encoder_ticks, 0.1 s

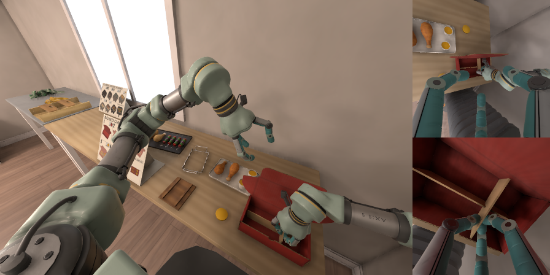R joints 83 26 -106 111 -134 88 -26, 445 -88 69, 8 0 -100, -2 -100 0, 0, tips 0 -10 146, 6 5 146, -6 4 146. L joints 85 40 -51 120 -123 109 -15, 467 91 390, 29 -50 -82, 41 -71 57, 64, tips 0 53 147, 29 -17 147, -29 -17 147. Torso joints 461. Base. Head 30 35. Camera 103 45 663, 71 41 -58, 50 -87 0
2993,2349,843,3307,523,3054,1747,0,0,-10,146,6,5,146,-6,4,146,3017,2502,1464,3411,652,3287,1874,64,0,53,147,29,-17,147,-29,-17,147,461,0,0,2048,2389,2445

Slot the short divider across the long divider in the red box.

2982,2347,840,3300,515,3047,1748,0,0,1,141,-6,-3,138,7,-4,137,3017,2502,1464,3411,652,3287,1874,64,0,53,147,30,-17,147,-29,-16,147,461,0,0,2048,2388,2446
